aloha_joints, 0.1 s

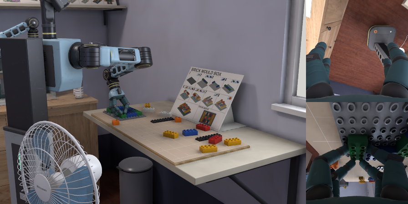R joints 87 25 -110 102 -93 98 -78, 372 -151 46, -17 -45 -88, 92 -40 2, 25, tips 18 -19 129, 19 22 131, -19 12 131, -19 -11 131. L joints 94 104 -63 125 -72 115 -65, 284 421 299, 0 0 -100, 0 -100 0, 112, tips 19 66 131, 19 -66 131, -19 -66 131, -19 66 131. Torso joints 735. Base. Camera -1062 -1314 510, 81 54 -22, 55 -83 -1
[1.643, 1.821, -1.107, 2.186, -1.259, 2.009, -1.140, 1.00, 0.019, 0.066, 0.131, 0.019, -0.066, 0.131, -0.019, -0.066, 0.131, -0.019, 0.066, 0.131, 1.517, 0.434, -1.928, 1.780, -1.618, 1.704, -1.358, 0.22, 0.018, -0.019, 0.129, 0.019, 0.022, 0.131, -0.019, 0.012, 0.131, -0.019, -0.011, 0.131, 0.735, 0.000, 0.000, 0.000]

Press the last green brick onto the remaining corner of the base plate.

[1.640, 1.808, -1.107, 2.177, -1.262, 2.012, -1.136, 1.00, 0.019, 0.066, 0.131, 0.019, -0.066, 0.131, -0.019, -0.066, 0.131, -0.019, 0.066, 0.131, 1.494, 0.423, -1.943, 1.753, -1.634, 1.683, -1.369, 0.09, 0.019, 0.004, 0.119, 0.019, -0.016, 0.110, -0.019, -0.025, 0.105, -0.019, 0.025, 0.106, 0.734, 0.000, 0.000, 0.000]
